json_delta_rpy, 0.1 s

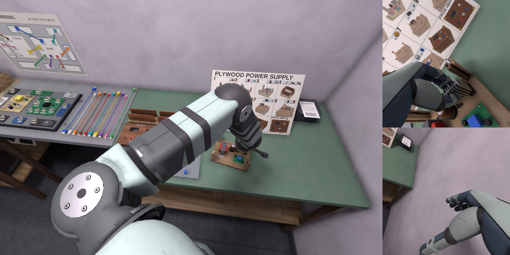R 332 -454 549, 0 0 -100, 100 0 0, 81, tips 13 -10 103, 18 89 104, 3 90 105, -11 90 102. L 593 181 55, 1 -1 -100, -92 -40 -1, 11, tips 12 -28 104, 20 -51 105, 5 -52 105, -8 -36 47. Base. Head 43 52. Camera 109 50 765, 45 42 -79, 69 -73 0

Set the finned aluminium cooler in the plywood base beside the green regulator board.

{"left": {"grip": 0.00}}
